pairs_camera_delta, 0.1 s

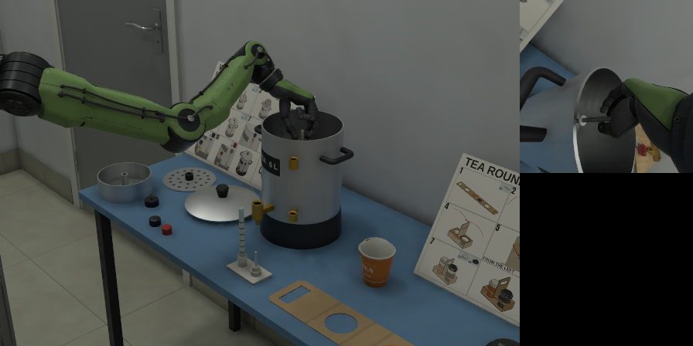R 102 -96 1911, 15 99 -1, 95 -14 28, 19, tips 15 30 124, 24 64 125, 6 64 126, -10 41 61. Base. Camera 1026, -1 -90 -44

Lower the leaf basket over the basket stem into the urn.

position x=+0 y=+0 z=+0 rotation rx=+0.1 ry=-0.1 rz=+0.0 grip=+1 thumb thumb_x=+0 thumb_y=+0 thumb_z=+0 index index_x=+0 index_y=+0 index_z=+0 middle middle_x=+0 middle_y=+0 middle_z=+0 ring ring_x=+0 ring_y=-1 ring_z=+5 | base forward=+0 left=+0 turn_left=+0.0
